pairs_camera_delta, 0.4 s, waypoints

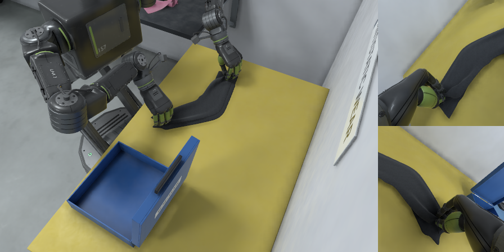R -88 -29 1130, 2 63 78, 69 56 -47, 0, tips 16 42 125, 22 55 126, 4 52 126, -13 52 122, -29 54 110. L 148 -195 1255, 3 63 78, -64 -59 49, 0, tips 11 -41 124, 19 -52 126, 4 -54 126, -13 -52 122, -29 -54 110. Base. Camera 906, 0 -60 -80

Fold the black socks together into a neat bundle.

R: position x=+0 y=+1 z=+1 rotation rx=+0.0 ry=+0.1 rz=+0.1 grip=+35 thumb thumb_x=-1 thumb_y=-19 thumb_z=-1 index index_x=-1 index_y=+15 index_z=-1 middle middle_x=+0 middle_y=+18 middle_z=-1 ring ring_x=+0 ring_y=+19 ring_z=+0 little little_x=+1 little_y=+18 little_z=-1 | L: position x=+0 y=+1 z=+1 rotation rx=+0.1 ry=+0.0 rz=+0.0 grip=+36 thumb thumb_x=+4 thumb_y=+19 thumb_z=+0 index index_x=+2 index_y=-19 index_z=-1 middle middle_x=+0 middle_y=-16 middle_z=-1 ring ring_x=+1 ring_y=-18 ring_z=+0 little little_x=+1 little_y=-18 little_z=-1
